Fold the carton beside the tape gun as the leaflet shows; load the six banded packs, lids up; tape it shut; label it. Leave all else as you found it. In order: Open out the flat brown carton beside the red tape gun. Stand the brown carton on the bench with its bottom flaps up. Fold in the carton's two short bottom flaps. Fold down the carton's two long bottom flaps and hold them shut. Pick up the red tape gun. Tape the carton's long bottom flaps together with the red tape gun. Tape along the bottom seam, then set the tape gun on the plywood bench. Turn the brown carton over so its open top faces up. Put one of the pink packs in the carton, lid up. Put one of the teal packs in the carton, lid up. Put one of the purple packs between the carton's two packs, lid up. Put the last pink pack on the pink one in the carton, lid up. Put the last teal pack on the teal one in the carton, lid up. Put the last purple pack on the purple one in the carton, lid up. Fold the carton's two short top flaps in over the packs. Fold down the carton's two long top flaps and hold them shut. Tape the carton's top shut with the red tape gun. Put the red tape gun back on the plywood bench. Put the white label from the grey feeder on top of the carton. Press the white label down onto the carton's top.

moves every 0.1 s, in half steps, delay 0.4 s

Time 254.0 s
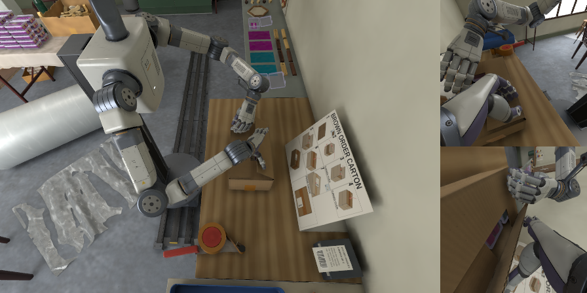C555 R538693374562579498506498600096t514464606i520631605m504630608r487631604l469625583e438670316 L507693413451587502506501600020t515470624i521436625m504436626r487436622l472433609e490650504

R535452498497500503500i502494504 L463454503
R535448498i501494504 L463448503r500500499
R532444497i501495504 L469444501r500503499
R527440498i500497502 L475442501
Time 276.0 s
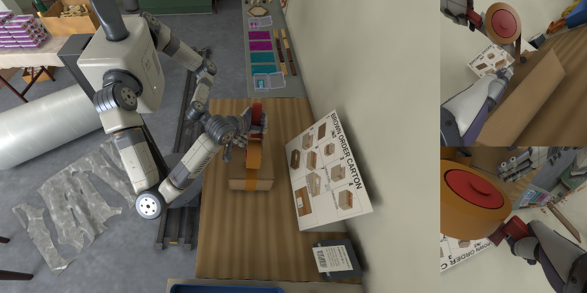C555 R539644373599512508487553584000t544572594i519531579m506529577r492525575l482528579e438666313 L498704392533593482418538544027t556396574i527357598m504351607r482355598l460377585e472676495

L501540502e490508503
Lm501504504e496504501
R505510496 Lm501504504l501503503
Lr500503503l501503503
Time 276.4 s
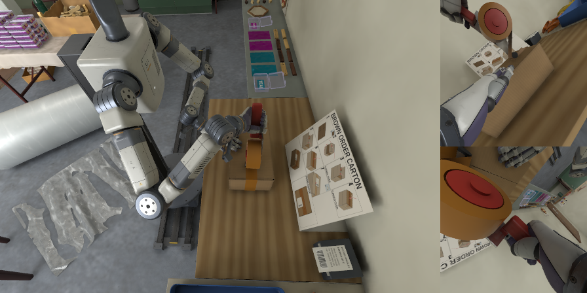C555 R539644373599511508487553584000t544572594i519531579m506529577r492525575l482528579e438666313 L492711392534592482419539543028t556396574i527357597m504349605r482355598l460377585e468679495

Li499504504m501505504l500502502
R507512515500500500500 Li499504505r500503503l500501500
R509514543496500499500 Li499505505m501504503r500504504
R509516570494500500500 Li500504505m502503502
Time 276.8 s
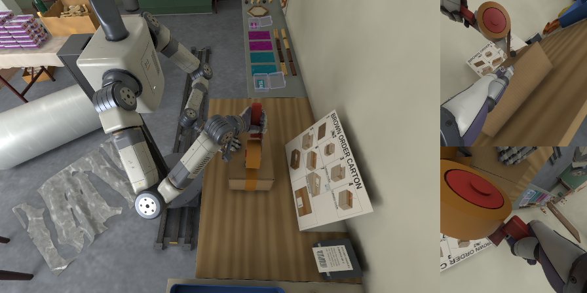C555 R539644373599511508488553584000t544572594i519531579m506529577r492525575l482528579e438666313 L492714392537591480420542543032t556396574i527354594m504344599r482353595l460376585e467680496

R508516583491500498500 Li500505506m502507506r501504504l500500501
R509516585491500498500 Lm502508508r501505506l500499500
R509516585493500498500 Lm502505507r501506507l500501501
R509516585494500500500 Li500506507m502505507r501507508l500502502
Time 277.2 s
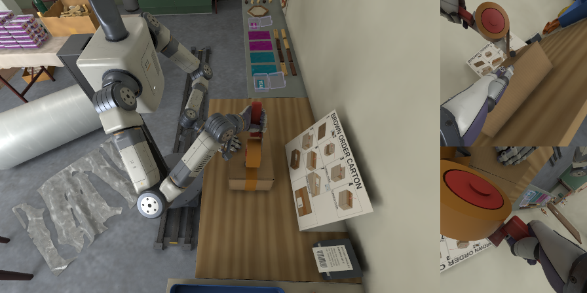C555 R539644376599512508487555583000t544572595i519531579m506529577r492525575l482528579e441666314 L492714392537591481420542543032t556396574i526354593m503344598r482353594l460376583e467680496

R508516589496500499500 Li500507508m502506507
R509516591496502499500 Li500507508m502506508r500505506l500503503
R509516593495502497500 Li499507509m502506508r500505506
R509516593496500499500 Li499508509r500505507l500503503
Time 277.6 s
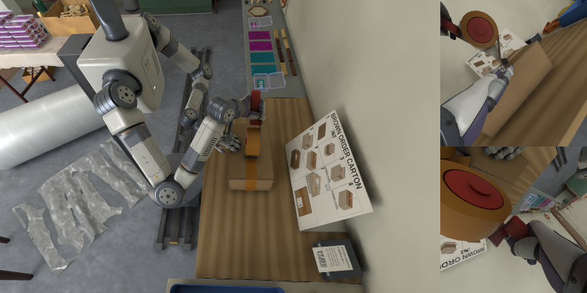C555 R540646391599513507487562578000t544571595i519531579m506529577r492525576l482528579e452669324 L492714392537591481420542543032t556396574i527354593m504344597r482353594l460375583e467680496

R509516593496500499500 Li499508509r500506507l501503503
R509516593498500499500 Li500507507m502507508r500507508l501503503
R509516591498502499500 Li500507508l501503504
R508516588498502499500 Li499508508m502507508
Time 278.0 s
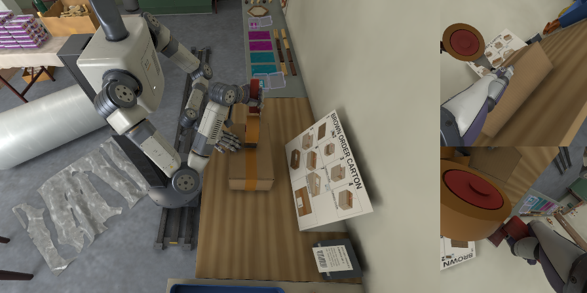C555 R541647409599514506486567573000t544571595i519531579m506529577r492526576l482528579e463672338 L492714392537591480420542543032t556396574i527355594m504345599r482354595l460377584e467680496

R508516581498502499500e526490551 Li499508509
R507516579498500499500e534472529 Li499508508m501508508l500501502
R508516577499500498500e542456521 Li499508508l500501501
R507518573498500499500e540454523 Lr501506506l500501501
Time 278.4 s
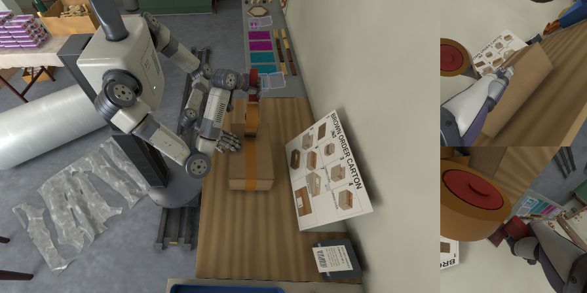C555 R542648426599514506486571569000t544571595i519531579m506529577r492526576l482528579e471672353 L492713392538591480420542543031t556396574i527356596m504345600r482354597l460378586e467680496

R506518569496500499500e537456526 Lr501506506
R506518561493500498500e532458530 L501522502505500511500l501500500
R506518555491500498500e530458531 Lm502508508
R507518550489502497500e529454533
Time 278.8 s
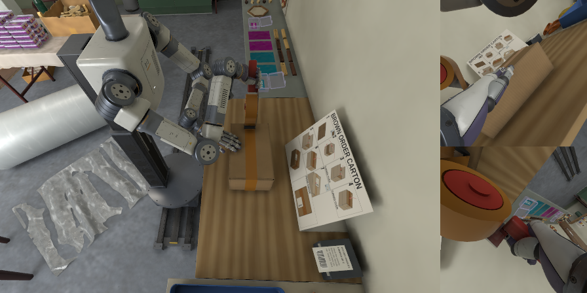C555 R542650443599515505486575564000t544571595i519531579m506529577r492526576l482528579e481663363 L492713392538590480420543542030t556396574i527356596m504346601r482355597l460378587e467680496

R504512549485500500500i500500498e531446541 Lm502508509
R504514541482500501500t502513486e527446536 Lm502508509
R504522526482500503500t502513485i500501498e525450526 Ll500500499
R504528513482500503500e520454517 Li499508508
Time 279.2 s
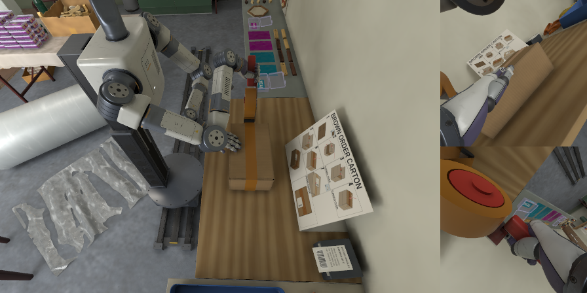C555 R543653454599515504486579560000t543572594i519531579m506529577r492525575l482527578e486657368 L492713392538590480420543542030t556396574i527356597m504346601r482355597l460378586e467680496

R504532507484500503500i500501498e517458514 L499522502
R502524508486500502500e512464513
R501514504490500503500
Ll500500501
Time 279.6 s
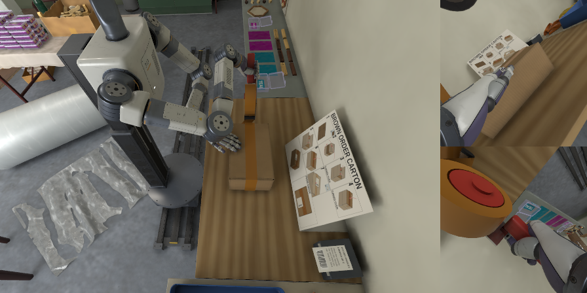C555 R543656462599514502487585551000t543572594i519531579m506529577r492525575l482527578e491647374 L492713392538590480420543542030t556396574i527357597m504346602r482355597l461378586e467680496

hold
Ll500499500
R501500498497500503500
hold
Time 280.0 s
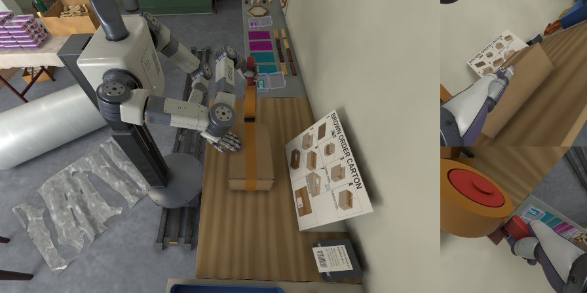C555 R543661464599515501487588545000t543573594i519532579m506529577r492525575l482527578e493641376 L492713392538590480420543542030t556396574i527357597m504346602r482355597l461378585e467680496

R503500489501498504500e503494482
R504498472512494505500e503488449 Lm501509509
R502498460511494507500e504482436 Ll499500499
R502498458495496506500e505476455
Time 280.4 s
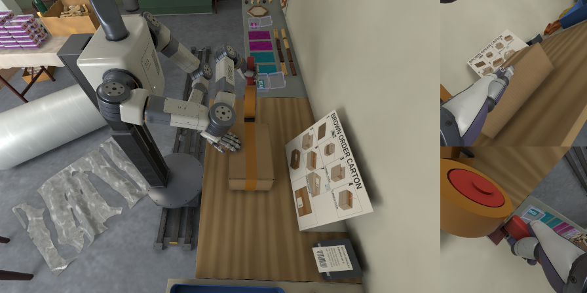C555 R543661464599515501486589544000t543573594i519532579m506529577r492525575l482527578e493641376 L492713392538590480420543542030t556396574i527357597m504346602r482355597l460377585e467680496

R500500471485498505500e506478484 Ll500501500
Re503488497 Lm502509509
Rt503512485 Ll500500501
Rt504512485i500501498
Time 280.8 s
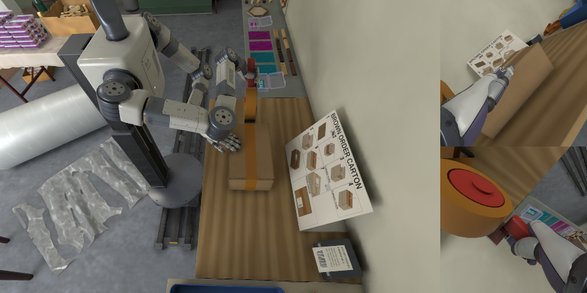C555 R544661460598517504483586549000t543572594i519532579m506529577r492525575l482527578e494639369 L492713392538590480420543542030t556396574i527357597m504346602r482355597l460377585e467680496

hold
R503506491 Li499507508l500500499
R503520491 Ll500501500
R503534491
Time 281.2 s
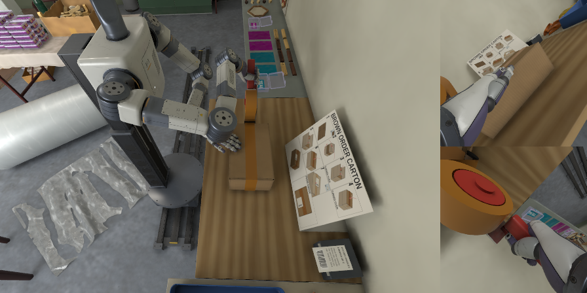C555 R543661458598518504482586547000t542574593i519533579m506529577r492525575l482526577e494638367 L492713392538590480420543542030t556396574i527357597m505346602r483355597l460377585e467680496

R503544491
R503544491488498502500 Li499506507l500499498
R503544491e498508501
R503542489e498506499 Lr500505506l500499497
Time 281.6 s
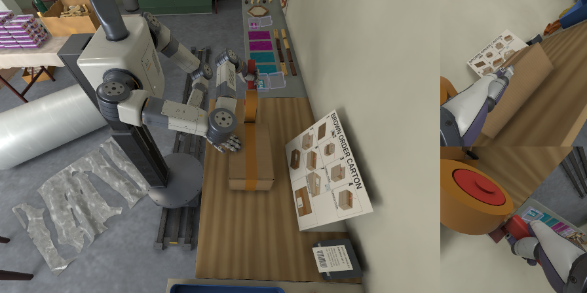C555 R543661457598518504482586548000t542574593i519533579m506529577r492525575l482526577e494639366 L492713392538590480420543542030t556396574i527356597m505346602r483355597l460378586e467680496

R501520477496500501500e496504480 Li499507508l500499497
R502500464504500501500e494500460 Li499507507l500499497
R501484456509498502500 Li498508508m501509509l500499496
R503482453511498501500 Li499507506r500504505
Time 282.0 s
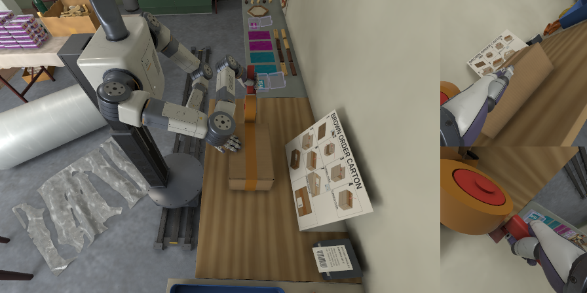C555 R543670457598518505482586547000t542574593i519533579m506529577r492525575l482526577e492643366 L492713392538590480420543542030t556396574i527356597m504347602r483355597l460378587e467680496

R503484453511498501500 Li499506506m501509509l500499497
R502486449511498501500 Lr500504505l500500501
R501488448511498501500 Li499506505r500505505l500499501
R503490453508498500500 Li498506505l500501502
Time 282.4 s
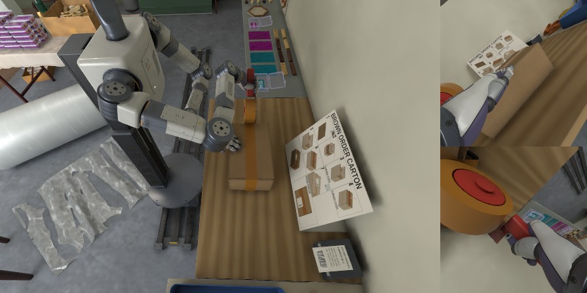C555 R543670454598517506483582554000t542574593i519533579m506529577r492525575l482526577e491644360 L492713392538590480420543542029t556396574i527357598m504347602r482355598l460377586e467680496

R505496482498498501500 Li499505504
R505502517488498502500e517484528 Li499504503r500504504
R507502544480498502500e527478557 Li499503502r500504503
R506496555482496501500e527478563 Li500502501
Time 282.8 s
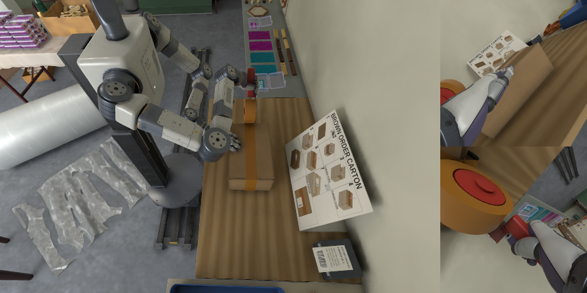C555 R542664448599515508483572568000t542574593i519533579m506529577r492525575l482526577e486647349 L492713392538590479420543542029t556396574i527357598m505347602r482355598l460376584e467680496

R504494543i500501498e518484547 Li500502500m502508509r501504504
Re508490520 Li501501499r501505505
Li500501499
L501520502i500502500m502509509r501506506
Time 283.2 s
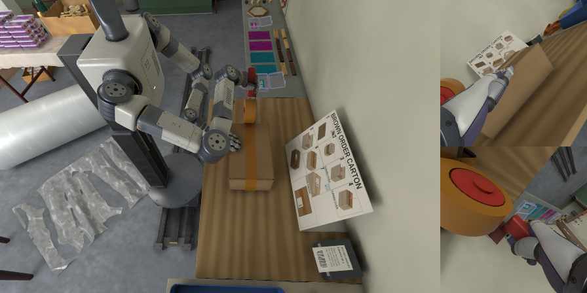C555 R543664451599515508483573566000t543573593i519533579m506529577r492525576l482527578e489645356 L492713392538590479420543542029t556396574i526357598m504347602r481356598l460378585e467680496

Rr499501498 Li501499498m502508509
Li500502503m502509509r501505506
R501496504 Lm502510511r501504506
R503474516 Li500503505m501512512r500505506
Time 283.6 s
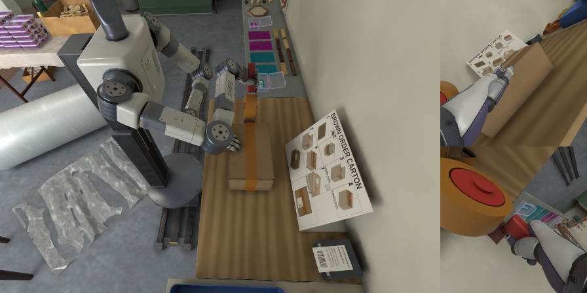C555 R543663455598515508483575563000t543573593i519534579m506529577r492525576l482527578e490645359 L492714392538590480420543542031t556396574i527355594m504345600r482354596l460377585e467680496

R503450532501500502500 Li500504504r500507508l500501502
R505432544502500501500e520466546 Li500504504r500506507
R503436545502500501500e519464542 Li500504504m502512512r501507508
R503456530e512474528 Li500503505l499500500
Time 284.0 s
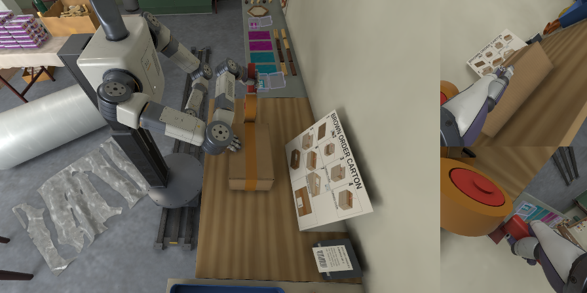C555 R543663456598516509483575563000t543573593i519534579m506529577r492525576l482527578e491644360 L492714392538590480420543542032t556396574i527355594m505345600r483353595l460377584e467680496

Re506486513 Lm501513512l499501501
Li500504505r500507507l499500500
Lm501513512
Lm501513513
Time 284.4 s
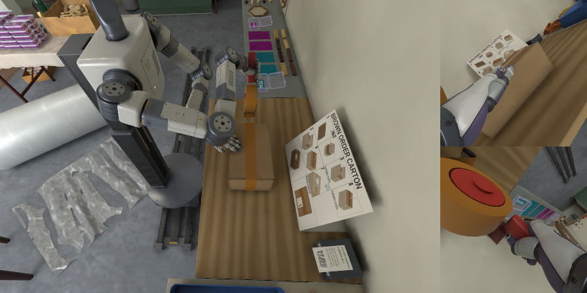C555 R544651464598515509483574565000t543573593i519534579m506529577r492525576l482527578e494638367 L492714392538590480420543542031t556396574i527356595m505346601r483354597l460377585e467681496

Li500504505m501513513l500499499
Lm501514513l500499498
Li500505505m501513513
R501500498 Li500504505
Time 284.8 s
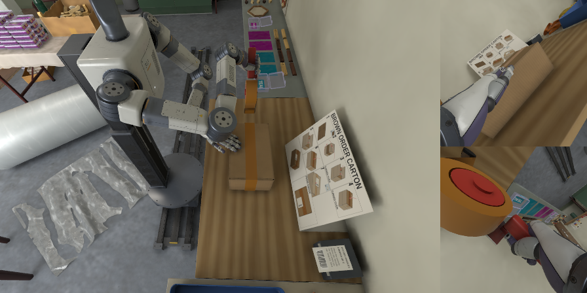C555 R544650465598515509483574565000t543573593i519534579m506529577r492525576l482527578e494638368 L492713392538590480420543542030t556396574i527356596m504346601r482355597l459377585e467680496

Li500504505l500499499
Ll500499499
hold
Li500503504l500498497
R500484487501500502500 Li500503503
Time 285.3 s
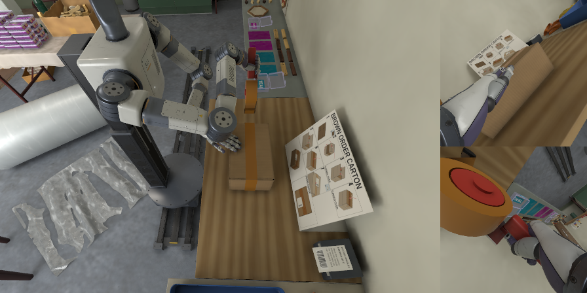C555 R544650464598515509483574565000t543573593i519534579m506529577r492525576l482527578e494638368 L492713392538590480420543542030t556396574i527356596m504346602r482355597l460378586e467680496

R500454465504500501500 Ll500499498
R499436440506500500500e500474444 Li500505505
R499440421506500500500e493476423 Ll500499498
R498458409507500502500e484488413 Lm501513512l500499498
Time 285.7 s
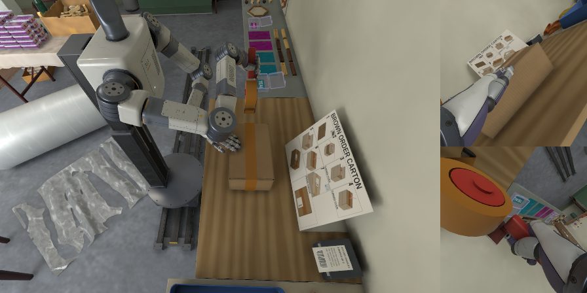C555 R544650464598515509483574565000t543573593i519534579m506529577r492525576l482527578e494638367 L492713392538590480420543542030t556396574i527356596m504346602r482355597l460376585e467680496

R499474400509500502500e473500402 Li500503503
R498484396509500502500e464502394 Li500503502
R497486394509500502500e456502396 Li500503502l500499498
R497484394509500502500e450496396 Li500503501m501512511
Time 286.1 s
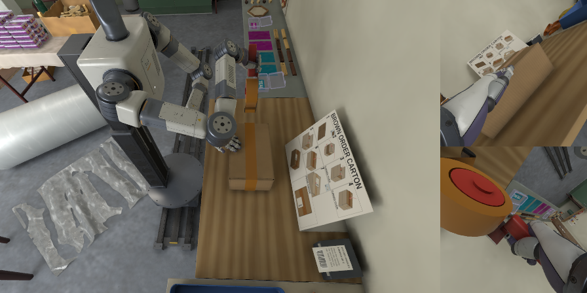C555 R543639453599513510483571569000t544573593i519534579m506529577r492525576l482527578e492635354 L492713392538590479420543542029t556396574i527357598m504347603r482356598l460378586e467680496

R497486394511502501500e442492398 Li500502500l499499498
R505490413518500511500e444494412 Li500501499r500505505l499499497
R514500450534496531500e457502442 Li500503501m501512511l499499497
R524506476549494546500e468510464 Li500499498l499499496
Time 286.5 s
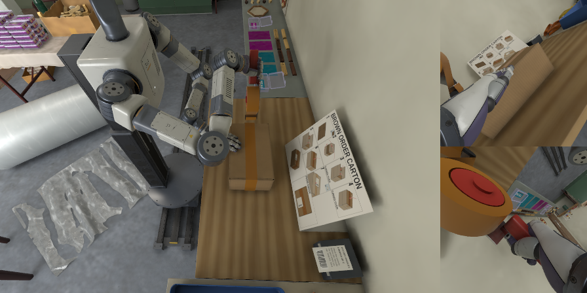C555 R542636434599513511483565574000t544573593i519534579m506529577r492525576l482527578e484636334 L492713392538590479420544542029t556396574i527357598m504347603r482356598l461378587e467680496

R530506481557496552500e470516471 Lm502512512
R528506467559500551500e463522467 Li500502503r501505506
R520508450561504551500e456524465 Ll500500499
R510520436559508551500e444532460 Li500503505l500499500
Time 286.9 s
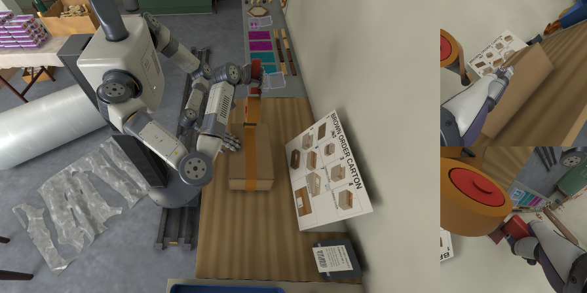C555 R542635420596521516476549584000t544573593i519534579m506529577r492525576l482527578e475636321 L492713392538590480420543542030t556396574i527357595m504347601r482355597l460378586e467681496

R501536427558510554500e433536458 Lm501514514
R490554419556512554500e423540458 Ll500499501
R479564416553516553500e413542459 Li500502503m501514514l501501502
R471572417555520552500e403544462 Li500503503
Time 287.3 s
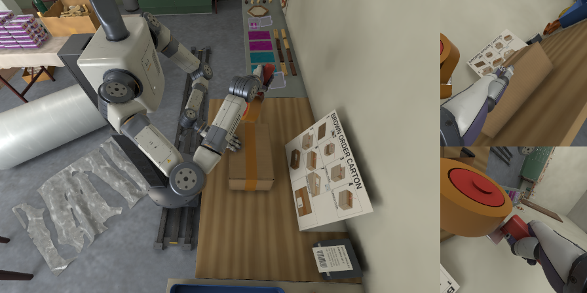C555 R546637413586542528467503595000t544573593i519534579m506529577r492525576l482527578e467641315 L492714392538590480420543542031t556396574i527356594m505346601r482354596l460377583e467680496

R468570422554526548500e400540467 Li500504505m501514514r500506506
R471570425554534547500e400534472
R475566430553542543500e402530479 Li500504505
R477564432551548537500e404528485 Lm501514513r501506506
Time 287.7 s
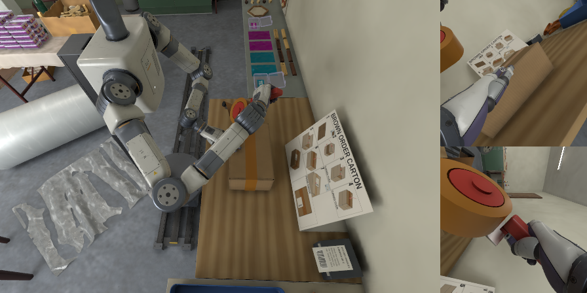C555 R544646400574555539479464591000t544573593i519534579m506529577r492526576l482527578e455647309 L492714392538590480420543542031t556396574i527356595m505346601r482354597l460376584e467680496

R481562430548554534500e406526493 Lm501513512
R481560429544558529500e410524498
R478560425541562525500e411524504 Lm501514513r500506506
R479548437531552520500e430516504 Li500504505
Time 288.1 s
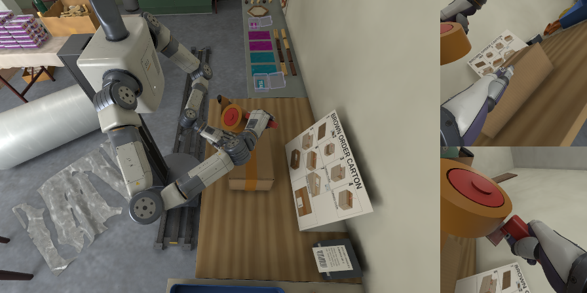C555 R537661385566560545517430569000t544573593i519534579m506529577r492526576l482527578e431657304 L492713392538590480420543542030t556396574i527356596m504346602r482355597l460377585e467680496

R487534456519536515500e457504503 Lr500506507
Re477500501
Re499496496 Li500504504
R502500501e505494494 Li500503503
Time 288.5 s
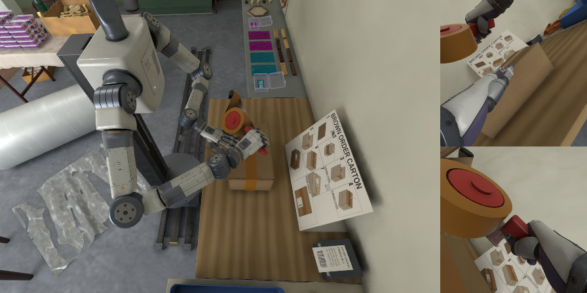C555 R534670373571559538545420541000t544572593i519534579m506529577r492526576l482527578e419661305 L492713392538590480420543542030t556396574i527356596m504346602r482355597l460377585e467681496

R502500499503498503500e505492494 Lr501506506
Re503492495 Li500504505
R502500499505500503500e503494497
R502500499e501494498 Li500505505
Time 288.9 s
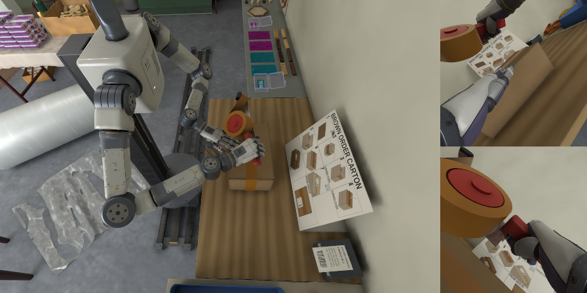C555 R532674367573560531554420526000t544572593i519534579m506529577r492526576l482527578e413663306 L492713392538590480420543542030t556396574i527356597m504347602r482355598l460377585e467680496

Re501496498 Li500503503
R499500498503500503500e501494496
Re503494495 Li500504504
R498502494506504505500 Li500505505
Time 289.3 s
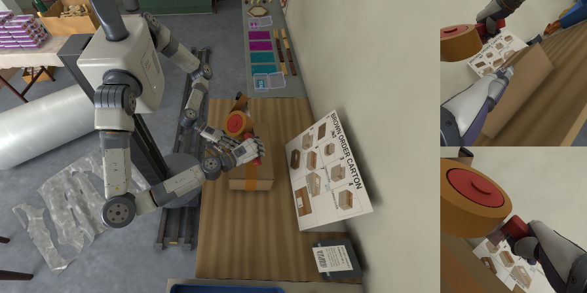C555 R533674368573560532555420526000t544572593i519534579m506529577r492526576l482527578e413663305 L492713392538590480420543542030t556396574i527356597m504347602r482355598l460377585e467680496

R486520467513524509500
R468538434523548514500
R451550412524562518500 Li500505505
R445548406522562516500
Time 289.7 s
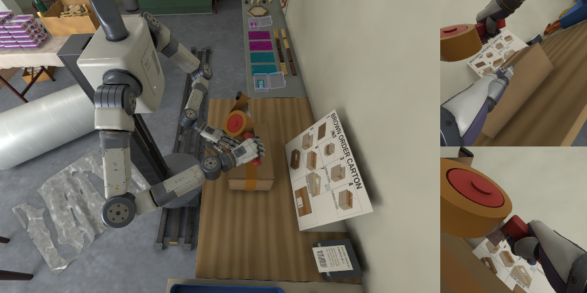C555 R532674367573560532555420525000t544572593i519534579m506529577r492526576l482527578e413662305 L492713392538590480420543542030t556396574i527356596m504347602r482355597l460377585e467681496

R441544407518560518500e417518535 Li500505506
R437542408515558516500e424510533 Li500505505
R434538411512554517500e433500526 Li500506506
R432538412510550518500e439494520 Li500505505
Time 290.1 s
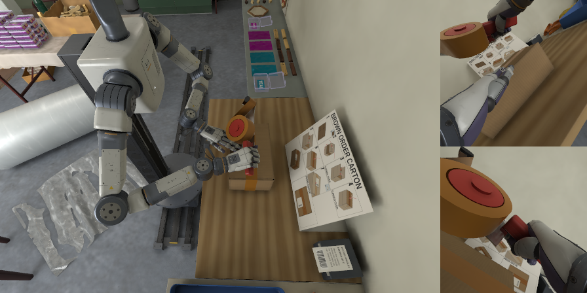C555 R526681355576563517564424498000t544572593i519534579m506529577r492526576l482527578e398668311 L492713392538590480420543542030t556396574i527357596m504347602r482355598l460377585e467681496

R432538414510546520500e448490516 Li500506506
R431540416511544522500e453486512 Li500506507
R431542416511542524500e459482508
R429544417511540524500e464480505 L499518502
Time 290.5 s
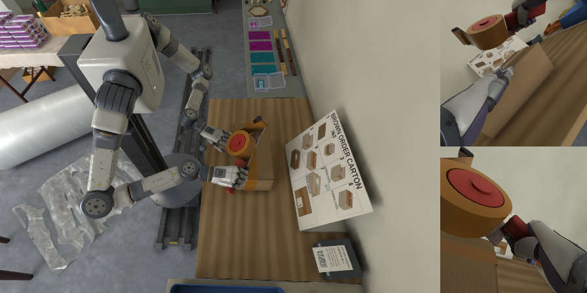C555 R513689337571570496565432468000t544572593i519534579m506529577r492526576l482527578e384669317 L492713392538590480420543542029t556396574i527357597m504347602r482355598l460377585e467681496

R430546419511538524500e469478501 L501496502i500505506
R430546421511538524500e475478499 L501470504
R431546423511536524500e477478499 L501448504i500504504r500504504
R427546424514536525500e479480498 L501440510504504507500i500499499m501510509r500499499
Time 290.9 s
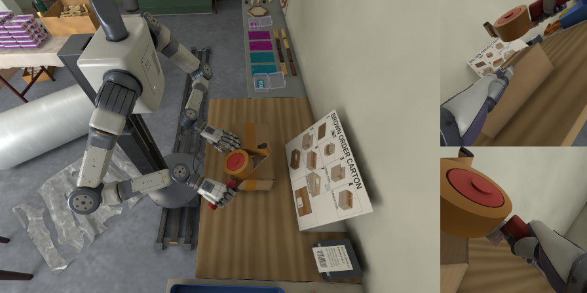C555 R499698321557580482562443446000t544572593i519534579m506529577r492526576l482527578e376666319 L492713392538590480420543542030t556396574i527357597m504347602r482355598l460377585e467681496

R422546427513534523500e479480498 L510452533504516505500i500496495m500499500r499495495
R418544429513534523500e479480500 L518472559504530505500i500495495m499492493
R417542433513534521500e478482502 L526486578504538505500m499490491
R415540438513534521500e480484504 L526490586504542505500m499493493
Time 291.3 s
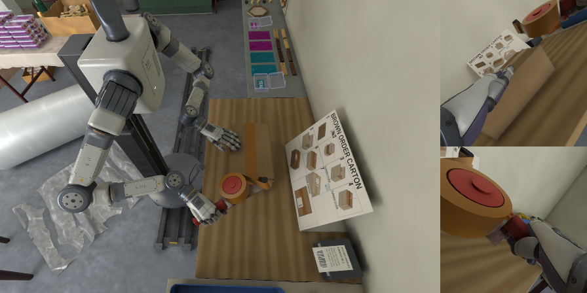C555 R485707305539589476554457428000t544572593i519534579m506529577r492526576l482527578e371663319 L492707393534592482419539543021t556396574i527362603m505359614r483361603l460377585e470678496

R409540440513534521500e478484504 L524492587504544505500m500494493r500499499
R412538445512532519500e480486504 L523492585504544505500
R441544463508522512500e490500507 L523492585504542505500m500497497
R475552487e501514510 L523494585504542505500
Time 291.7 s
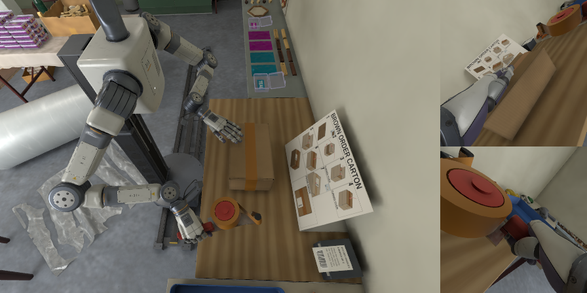C555 R469717291518596477542471414000t544572593i519534579m506529577r492526576l482527578e367659319 L495701403528593478428536559027t556396574i527356597m505352607r482356598l460377585e475667516

R498554501e506522513 L525494584504542505500
R501548502e507522515 L525496582504544505500
R501536502e504518513 L522502575504540505500
R500526500e503512510 L521508565503532503500
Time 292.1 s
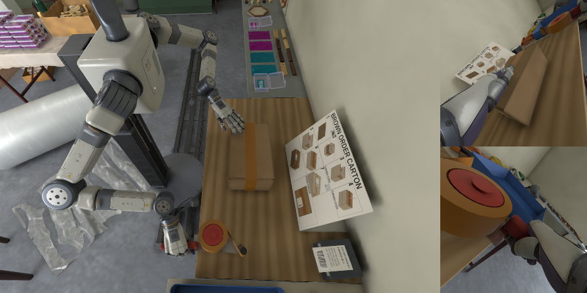C555 R454725282503598481529481406000t544572593i519534579m506529577r492526576l482527578e366659320 L499700419519595474447532579030t556396574i527356597m505346602r482355597l460377585e476647536

R501514502e499506504 L515508542502518501500
Re499502502
hold
hold
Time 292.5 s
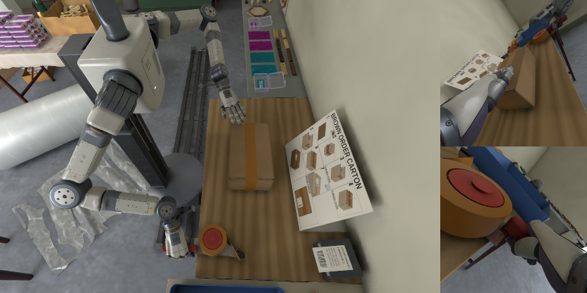C555 R454734282502598480529481406000t544573593i519534579m506529577r492526576l482527578e367662322 L503699433510596472468529590030t556396574i527356597m505346602r482355597l460377585e478628543

hold
R499502498500502500500t501507494i500500499m500501499r500500499l502499497
Rt500500501i500501500m500501500r500501500l500499500
R500502500t500498501i500501501m500502501r499502501l499501501
